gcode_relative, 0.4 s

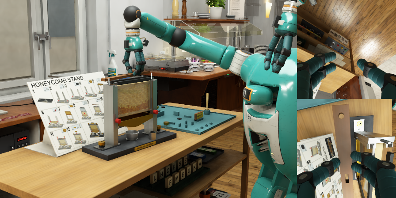R 524 -338 283, -2 0 -100, -37 93 1, 18, tips 0 -20 145, 12 15 147, -12 16 147. L 376 324 365, 26 -10 -96, 44 90 3, 38, tips 0 28 146, 12 -27 146, -12 -27 147. Base. Camera 1136 1139 480, -41 -89 -19, -91 42 0

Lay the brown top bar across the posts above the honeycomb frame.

T1 G91 G1 X26.1 Y42.6 Z24.0 A0.0 B0.0 C0.0 S3.7
T2 G91 G1 X0.0 Y0.0 Z0.0 A0.0 B0.0 C0.0 S38.0
